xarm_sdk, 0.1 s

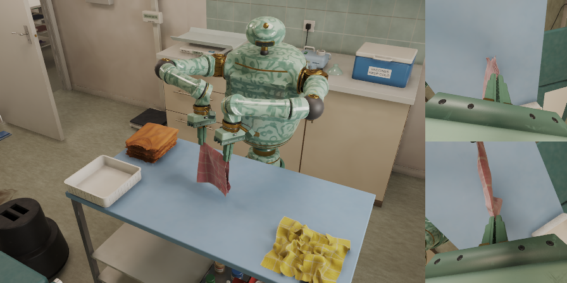R 529 -67 215, 20 9 -98, 93 -35 16, 2. L 584 76 215, 14 -6 -99, 91 -39 15, 3. Base. Camera 1613 611 1001, -74 -43 -52, -49 87 -2
right.set_servo_cartesian([529.0, -66.8, 214.8, 170.9, -8.8, 70.9])
right.set_gripper_position(18)
left.set_servo_cartesian([584.2, 75.6, 215.5, 171.5, -0.1, 66.6])
left.set_gripper_position(21)
base.move(0.0, 0.0, 0.0)

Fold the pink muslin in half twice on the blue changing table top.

right.set_servo_cartesian([543.2, -68.5, 213.2, 170.1, -8.3, 75.9])
right.set_gripper_position(8)
left.set_servo_cartesian([584.4, 77.9, 213.3, 170.6, 0.4, 71.6])
left.set_gripper_position(10)
